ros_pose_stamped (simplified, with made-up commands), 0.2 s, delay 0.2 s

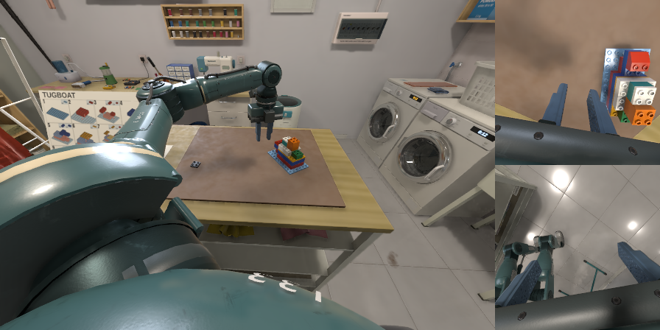R 302 -413 229, 0 0 -100, 0 -100 0, 110. L 507 393 137, -1 0 -100, 86 -51 -1, 30. Base. Head 45 41. Camera 89 59 462, 53 53 -66, 71 -71 0
right_pose: {position: {x: 0.3015, y: -0.4134, z: 0.2294}, orientation: {x: -1.000, y: 0.000, z: 0.000, w: 0.001}}
right_gripper: {position: 0.1100}
left_pose: {position: {x: 0.5070, y: 0.3925, z: 0.1366}, orientation: {x: -0.868, y: -0.497, z: 0.003, w: 0.001}}
left_gripper: {position: 0.0296}
base: {forward: 0.0000, left: 0.0000, turn_left: 0.000}
head: {pan: 0.784, tilt: 0.719}

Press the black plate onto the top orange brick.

right_pose: {position: {x: 0.3015, y: -0.4133, z: 0.2292}, orientation: {x: -1.000, y: 0.000, z: 0.000, w: 0.000}}
left_pose: {position: {x: 0.4325, y: 0.4608, z: 0.1199}, orientation: {x: -0.907, y: -0.420, z: 0.005, w: 0.000}}
